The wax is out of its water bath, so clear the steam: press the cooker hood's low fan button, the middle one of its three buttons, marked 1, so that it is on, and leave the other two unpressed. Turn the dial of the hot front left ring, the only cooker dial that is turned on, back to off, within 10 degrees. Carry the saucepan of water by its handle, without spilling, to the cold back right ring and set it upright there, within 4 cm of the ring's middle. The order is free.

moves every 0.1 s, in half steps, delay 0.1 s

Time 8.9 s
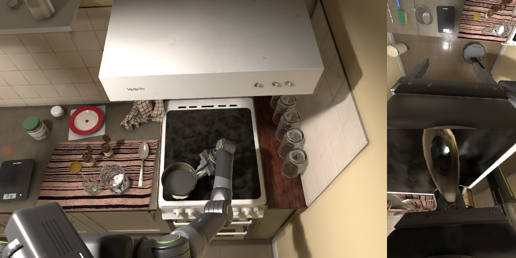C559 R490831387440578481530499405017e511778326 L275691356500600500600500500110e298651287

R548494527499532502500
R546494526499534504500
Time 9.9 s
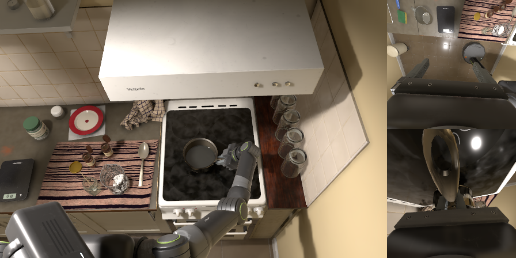C559 R514832405442579521463498407017e521771326 L276691356500600500600500500110e298651287

R535494530502534504500
R534492531502534501500
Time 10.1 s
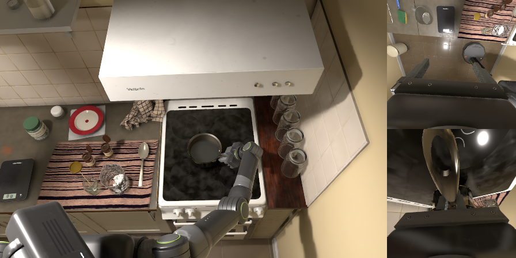C559 R519832408445579529451498413017e522770326 L276691356500600500600500500110e298651287

R531492531502534501500
R530492530503532503500
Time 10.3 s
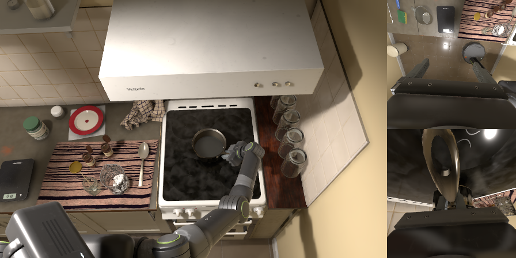C559 R523832412451579536439498421017e522769327 L276691356500600500600500500110e298651287

R530492530503532503500
R527492533503534503500
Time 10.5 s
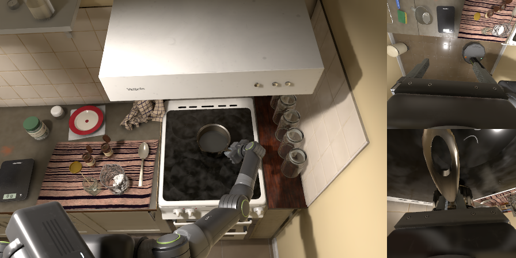C559 R526832416456579542429498430017e522768328 L276691356500600500600500500110e298651287

R524492533503534503500
R523492532503534503500
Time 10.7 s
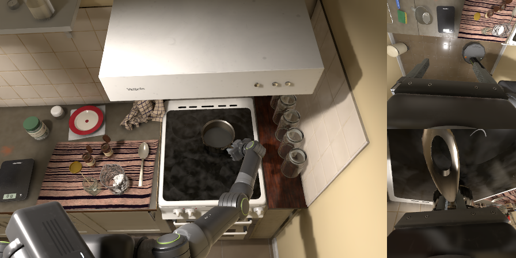C559 R530832421462579548420498440017e521767330 L276691356500600500600500500110e298651287

R521494531503534503500
R518494531503534503500
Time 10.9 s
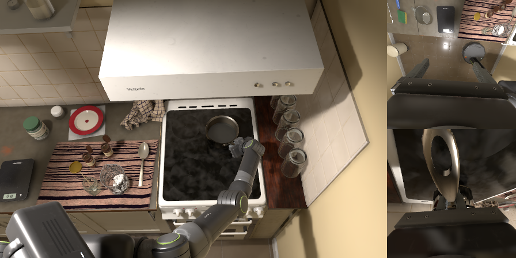C559 R533832425469580552412498452017e520767332 L276691356500600500600500500110e298651287

R514498527504532501500
R506506524504530501500
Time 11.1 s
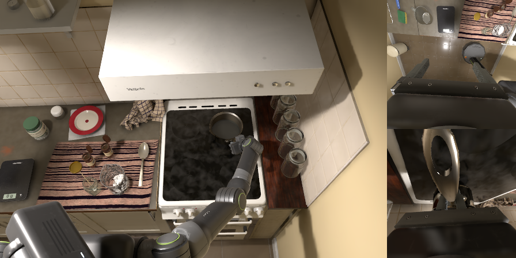C559 R535833429477580556406498465017e518766334 L276691356500600500600500500110e297651287

R500514518504528501500
R498514512503522500500
